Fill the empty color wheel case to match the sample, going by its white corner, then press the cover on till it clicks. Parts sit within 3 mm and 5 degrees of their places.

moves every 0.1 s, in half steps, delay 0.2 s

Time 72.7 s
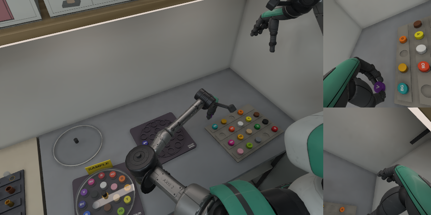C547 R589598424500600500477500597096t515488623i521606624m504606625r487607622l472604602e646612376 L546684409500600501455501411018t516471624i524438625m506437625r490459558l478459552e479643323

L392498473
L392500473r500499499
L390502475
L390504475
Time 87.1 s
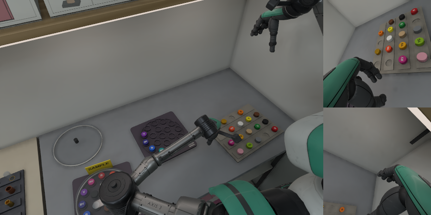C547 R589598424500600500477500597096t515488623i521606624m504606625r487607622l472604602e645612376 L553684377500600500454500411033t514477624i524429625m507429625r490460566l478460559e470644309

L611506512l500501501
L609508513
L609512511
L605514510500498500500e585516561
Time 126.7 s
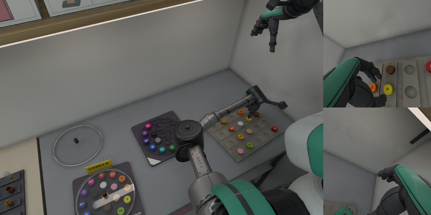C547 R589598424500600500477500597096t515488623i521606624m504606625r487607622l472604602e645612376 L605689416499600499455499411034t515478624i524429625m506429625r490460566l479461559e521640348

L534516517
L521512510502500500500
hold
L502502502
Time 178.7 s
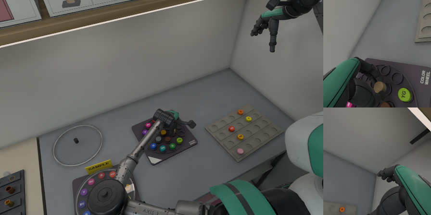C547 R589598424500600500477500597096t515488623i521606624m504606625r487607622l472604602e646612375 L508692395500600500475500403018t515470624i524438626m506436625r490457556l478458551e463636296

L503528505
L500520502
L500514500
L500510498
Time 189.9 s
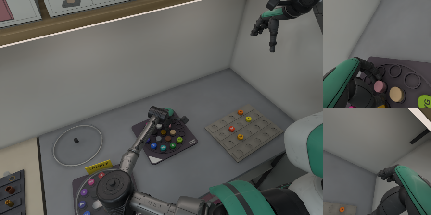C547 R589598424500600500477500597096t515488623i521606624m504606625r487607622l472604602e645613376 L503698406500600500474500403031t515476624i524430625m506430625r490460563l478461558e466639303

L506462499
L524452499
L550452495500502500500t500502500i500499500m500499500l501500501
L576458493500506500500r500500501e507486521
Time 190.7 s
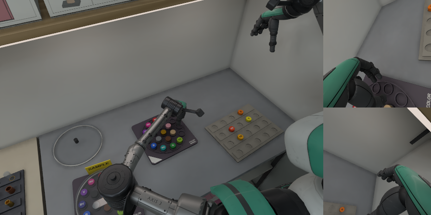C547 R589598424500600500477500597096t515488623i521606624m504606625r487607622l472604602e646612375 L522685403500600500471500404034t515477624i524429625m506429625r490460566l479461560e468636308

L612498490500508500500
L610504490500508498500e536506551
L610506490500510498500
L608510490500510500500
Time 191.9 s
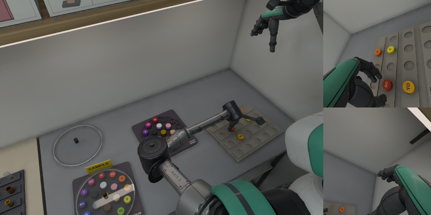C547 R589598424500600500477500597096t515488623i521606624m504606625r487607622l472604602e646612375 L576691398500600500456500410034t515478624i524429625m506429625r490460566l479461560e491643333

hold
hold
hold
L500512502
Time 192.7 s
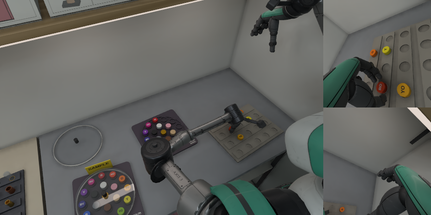C547 R589598424500600500477500597096t515488623i521606624m504606625r487607622l472604602e646612375 L578696398500600500456500410034t515478624i524429625m506429625r490460566l479461560e492646334

Lt500495500m500505500
L500500500t500496500i500505500m500506500
Lt500496500i500505500m500505500
Lt500496500
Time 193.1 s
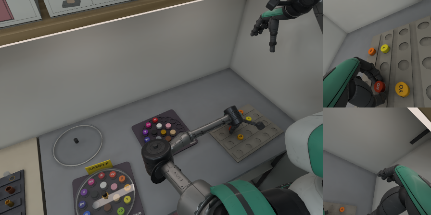C547 R589598424500600500477500597096t515488623i521606624m504606625r487607622l472604602e646612375 L578697398500600500456500410023t515472624i524434625m506434626r490460566l479461560e492647333

Lt500497499i499501500m500502499
Lt501491498i499503499m500505498r500499498l500500498
L500496500t501485495i499506497m500508496r500500497
L500480500t501484495i499507497r500500497l500500497
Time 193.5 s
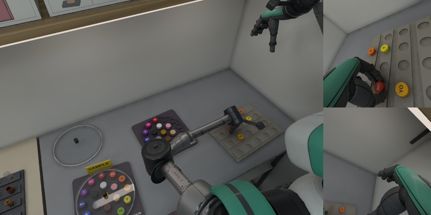C547 R589598424500600500477500597096t515488623i521606624m504606625r487607622l472604602e646612375 L578698398500600500456500410021t515471624i524436626m506436626r490460566l479461559e492647333

L494462501t501483495i499508498m499509497r500500497
L471450506m499509497r500500497l501500498
L445450512r500500497l501499498
L416458518500502500500r500500497l501499498e450470470
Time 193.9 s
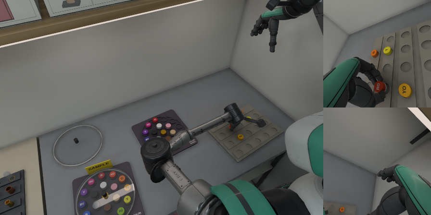C547 R589598424500600500477500597096t515488623i521606624m504606625r487607622l472604602e646612375 L576692399500600500456500410018t515470624i524437625m506437625r490460562l479461556e490644333

L398470522t501489497i499505498m500507497l500500498e446472461
L387480525r500499497l500500498
L385486525l500500498
L385494525i499505499l500499498
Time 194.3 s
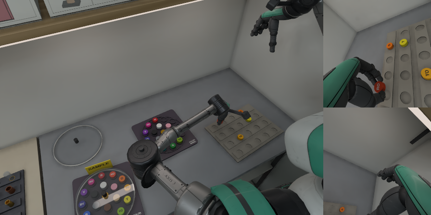C547 R589598424500600500477500597096t515488623i521606624m504606625r487607622l472604602e646612375 L557685404500600501455501411019t515470624i524437625m506437625r491460559l479460554e480639326

L387496527498502500500
L387502525t500488497r499499499l500499499
L387504525t500487496i499506498
L387508525t500485496i499507498m500508497r499499499l500499499e482494475
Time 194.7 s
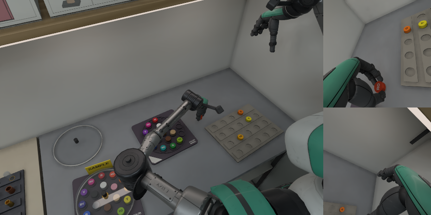C547 R589598424500600500477500597096t515488623i521606624m504606625r487607622l472604602e646612375 L534684409500600500454500411019t515471624i524437625m506437625r490459557l479459552e474638318

L389510524502502500500t501483495i499508498m500509497r500499499e486496481
L396516523e491500488
L408520520r500499499
L426520518
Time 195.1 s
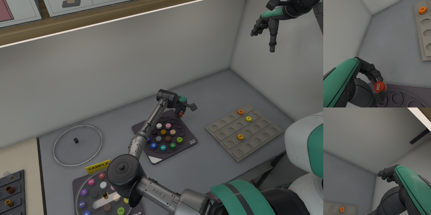C547 R589598424500600500477500597096t515488623i521606624m504606625r487607622l472604602e646613376 L512687414500600500453500412018t515470624i524438625m507437626r490458556l478458551e471637314

L443522512
L465518508
L479512505t501486496i498506498m499508497
L490506502t500489497i498505498m499507497
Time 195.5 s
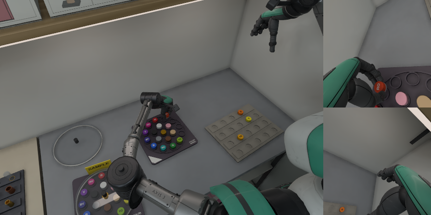C547 R589598424500600500477500597096t515488623i521606624m504606625r487607622l472604602e645612376 L499691417500600500453500411018t515470624i524438625m507437626r490457556l478458551e471639314

hold
hold
hold
hold
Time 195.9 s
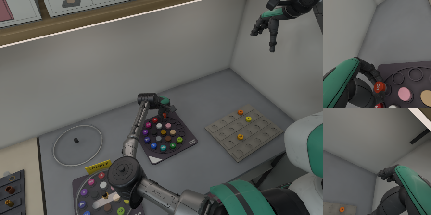C547 R589598424500600500477500597096t515488623i521606624m504606625r487607622l472604602e645612376 L498692418500600500454500411019t515471624i523437625m506437625r490457556l478458551e471639314

L500512502
L501524504
L501528504
L500520502
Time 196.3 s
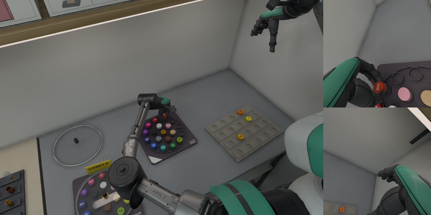C547 R589598424500600500477500597096t515488623i521606624m504606625r487607622l472604602e645612376 L498694418500600500453500411019t515471624i523437625m506437625r490457556l478458551e472640314

L500514500
L500510498
L500508500t500487497i500505499
L500506500t500489497i500504499m500505498
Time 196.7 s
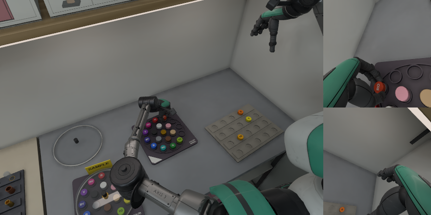C547 R589598423500600500477500597096t515488623i521606624m504606625r487607622l472604602e645612376 L498697418500600501454501411019t515471624i523438625m506437625r490457556l478458551e473642315

Lt500496500i500501500m500501500
Lt500501500i499499500m500499500
L500502500498502500500t500501500i499498500m500498500
Lt500501499i500498500m500498500
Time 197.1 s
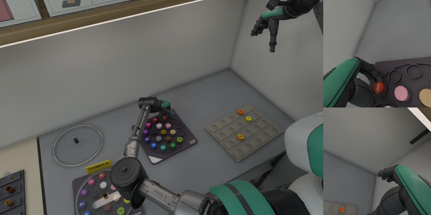C547 R589598424500600500477500597096t515488623i521606624m504606625r487607622l472604602e645612376 L498698418500600501454501411021t515473625i524437625m506437625r490457556l478458551e473642315

Lt500502500i500497500m500497501
Lt500504500i500496500m500495501
Lm500494501
Lt500502500m500493501
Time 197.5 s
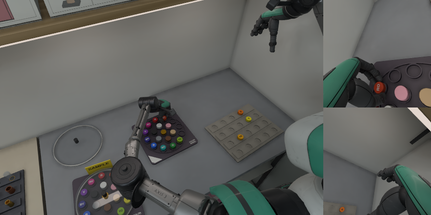C547 R589598424500600500477500597096t515488623i521606624m504606625r487607622l472604602e645612376 L498698418500600500453500412025t515475624i523434625m506436624r490457556l478458551e473642315

Lr500500501
Lt500499500m500499500r500501502l500501501
Li500499500
Ll500501501
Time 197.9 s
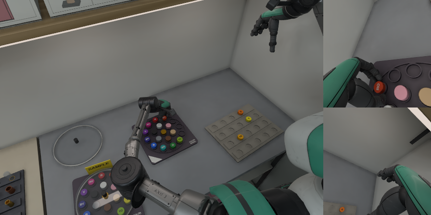C547 R589598424500600500477500597096t515488623i521606624m504606625r487607622l472604602e645612376 L498698418500600500453500412031t515477624i523432625m506430625r490458556l478458551e473642315

Lr500500501l500500501
Li501499500l501500501
L500496498
L500490498
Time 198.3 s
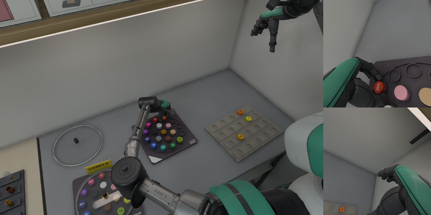C547 R589598424500600500477500597096t515488623i521606624m504606625r487607622l472604602e645612376 L498698418500600500453500412031t515476624i523432625m506430625r490458558l478459552e473642315

L502474498r500501502l500500501
L508460498r500500503l500502503
L531452499r500500504l501502503
L557454498t500502500i500498500m501499500r500500504l501502503e499480506
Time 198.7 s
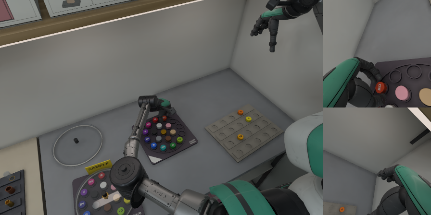C547 R589598424500600500477500597096t515488623i521606624m504606625r487607622l472604602e645612376 L498694418500600500453500412031t515476624i524431625m506430625r490459560l478460554e472641315

L587462497r500500503l501501503e505482511
L603472496l500500502e510488518
L614482495500502500500m500499500r500500502e516494525
L613488494l500500501
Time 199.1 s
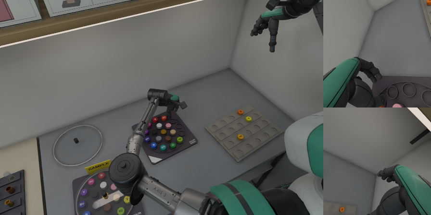C547 R589598424500600500477500597096t515488623i521606624m504606625r487607622l472604602e646612375 L514686417500600500453500412034t515478624i524429625m507429625r490459564l479462558e473637317

L613492494l500500501
L616492495500502498500r500501501l500500501
L618496495
L618498495502502500500e542500544
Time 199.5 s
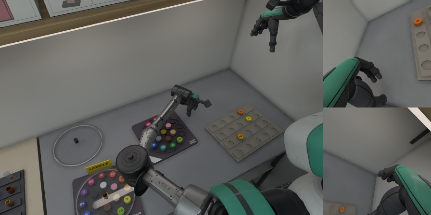C547 R589598424500600500477500597096t515488623i521606624m504606625r487607622l472604602e645612376 L536684416500600500452500412034t515478624i524429625m506429625r490459565l479461559e478637324

L615502493500502500500e546498543
L613504494500504500500e553500546
L613508494e559506544
L616510495e563508544
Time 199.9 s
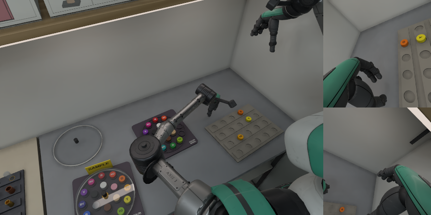C547 R589598424500600500477500597096t515488623i521606624m504606625r487607622l472604602e646612375 L560684415500600500450500413034t515478624i524429625m506429625r490460566l478461559e488638333

L614510495502502500500e569508542
L611514494e572508537
L603516494e570508532
L591518494500502500500e567508524
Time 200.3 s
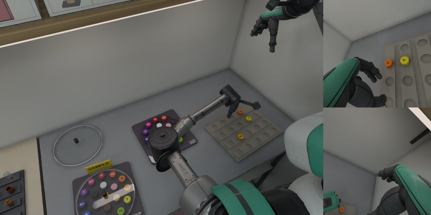C547 R589598424500600500477500597096t515488623i521606624m504606625r487607622l472604602e645612376 L583687413500600500449500414034t515478624i524429625m506429625r490460566l478461559e501639341

L573520496
L557518498
L538516498
L522510499
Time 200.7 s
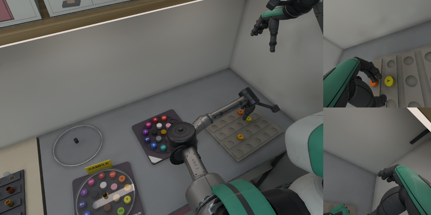C547 R589598424500600500477500597096t515488623i521606624m504606625r487607622l472604602e646612375 L599691413499600500448499414034t515478624i524429625m506429625r490460566l478461559e514641345

L510506498
hold
hold
hold
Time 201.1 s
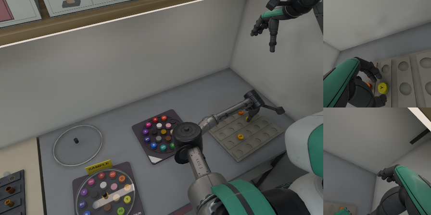C547 R589598424500600500477500597096t515488623i521606624m504606625r487607622l472604602e646612375 L602692412500600500448500414034t515478624i524429625m506429625r490460566l478461559e516642346

L498512502
L497524505
L498526502
L500518500t500497500i500502500m500503500
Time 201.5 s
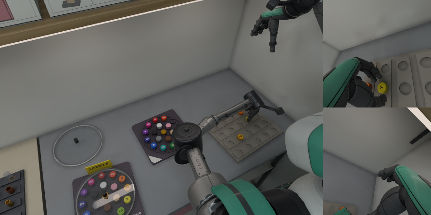C547 R589598424500600500477500597096t515488623i521606624m504606625r487607622l472604602e646612375 L601695413500600500448500414034t515478624i524429625m506429625r490460566l478461559e516643346

Lt500495500i500507500m500505500
L500504500t500495500i500509500
Lt500495500i500504500m500505500
Lt500495500m500505500
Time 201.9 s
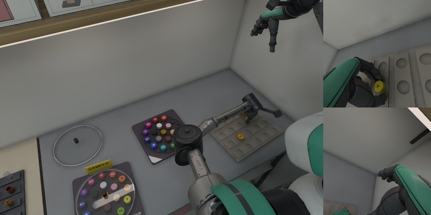C547 R589598424500600500477500597096t515488623i521606624m504606625r487607622l472604602e646612375 L601697413500600500448500414025t515474624i524435625m506433625r490460566l478461559e517644345

Lt500496500i499499500
Lt501496499i499503500m500501499
Lt501491497i499506499m500504498r500500497l501499498
L500498500t501486496i499509498m500506497
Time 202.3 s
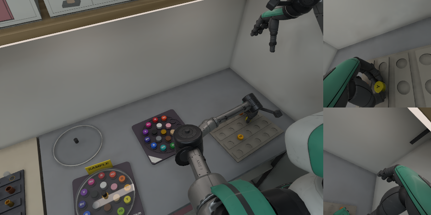C547 R589598424500600500477500597096t515488623i521606624m504606625r487607622l472604602e646612375 L601697413500600500448500414021t515471625i524435625m506435626r490460566l478461559e517644345

L498482500t501490497i499507498m500505498r500500497l501499497
L496464499t501490497i499507498m499506498r500500497
L476452495r500500497l500500498
L454452488r500500497l500500498e451476492
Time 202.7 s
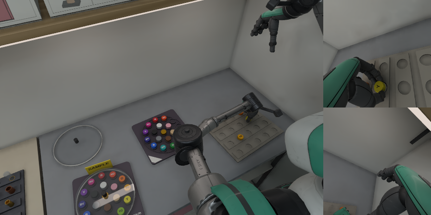C547 R589598424500600500477500597096t515488623i521606624m504606625r487607622l472604602e646612375 L601694413500600500448500414019t515470624i524437625m506435625r490460562l479460556e516643346

L425458484500502500500t501488497i499507498r500500497l500500498e426478481
L410468481t501486496i499508498m500506498l500499498e416484471
L399478479t501485496m500507498r500499497l500499498e411492460
L394484476t501484495i499509497m500508497l500499498e414492453
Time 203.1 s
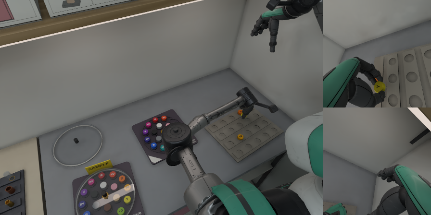C547 R589598424500600500477500597096t515488623i521606624m504606625r487607622l472604602e645613376 L588686410500600501448500415019t515470624i524437625m506436625r490460559l479460554e503639342

L392490477e417494447
L392494477r499499499l500499499e424494443
L394500476498502500500e429496438
L394500476e434494435
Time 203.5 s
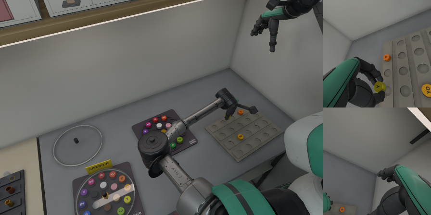C547 R589598424500600500477500597096t515488623i521606624m504606625r487607622l472604602e645613376 L567684406500600500448500415018t515470624i525438625m506436625r490459557l478459552e486638332

L392504477t501487496i498506498m500506497r500498499e440496433
L395506478500502500500t501489497i498505499m500505498e444496432
L395512478e452496433
L399514479e459496435
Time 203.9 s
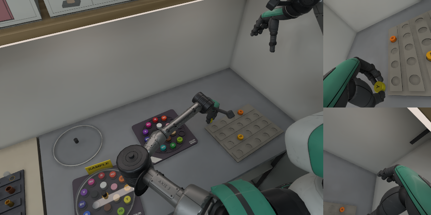C547 R589598424500600500477500597096t515488623i521606624m504606625r487607622l472604602e646612375 L545684401500600500447500415019t514470624i524438625m506436625r490457556l478458551e474637318

L407514479e469494441
L420520481
L435518486498502500500
L452520488
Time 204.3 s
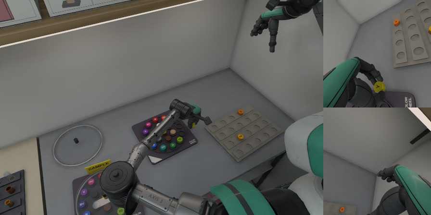C547 R589598424500600500477500597096t515488623i521606624m504606625r487607622l472604602e646612375 L526687398500600501446501416019t514470624i524437626m506436625r490457556l478458551e467636306

L468516495
L481512496
L491506498
hold
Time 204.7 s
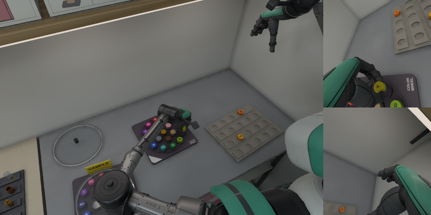C547 R589598424500600500477500597096t515488623i521606624m504606625r487607622l472604602e646612375 L519691396500600500445500416019t514470624i524437626m506436625r490457556l478458551e465637302

hold
hold
L502512500
L504524501
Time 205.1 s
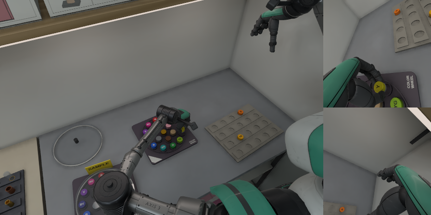C547 R589598424500600500477500597096t515488623i521606624m504606625r487607622l472604602e646612375 L519691396500600500445500416019t514470624i524437626m506436625r490457556l478458551e465637302

L502528500
L500520500
L500514500
L502510500
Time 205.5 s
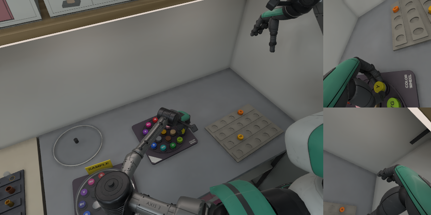C547 R589598424500600500477500597096t515488623i521606624m504606625r487607622l472604602e646612375 L519696396500600500446500416019t514470624i524437626m506436625r490457556l478458551e466638302

L500506500
L500506500t500491498m500504499
Lt500497499i500502499m500501499
Lt500501500i500499500m500499500
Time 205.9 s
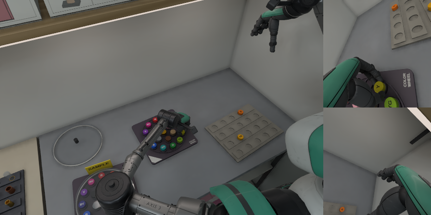C547 R589598424500600500477500597096t515488623i521606624m504606625r487607622l472604602e646612375 L519698396500600500446500416019t515470624i524437626m506436625r490457556l478458551e466639302

Lt500501500i500498500
Lt500502500i500498500m500498500
Lt500502500i500497500m500497500
Lt501504500i500496500m500495500
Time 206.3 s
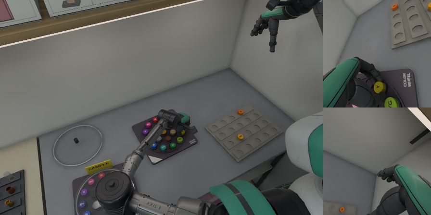C547 R589598424500600500477500597096t515488623i521606624m504606625r487607622l472604602e646612375 L519698396500600500445500416023t514473624i524436625m506435625r490457556l478458551e466639302

Lt501503500i500495500r500501502l500501501
Lm500498500r500502504l501502503
Lr500504505l501503504
Lr500502506l501501505
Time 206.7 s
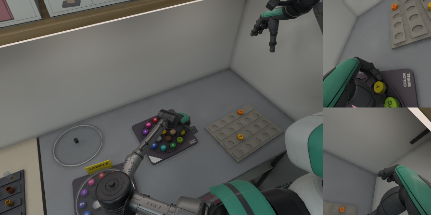C547 R589598424500600500477500597096t515488623i521606624m504606625r487607622l472604602e646612375 L519698396500600500445500416031t515476624i524431625m506430625r490458558l478459552e466639302

Lr500500504
Lr500499503l500500503
Lr500500502
Lr500500502l500500502
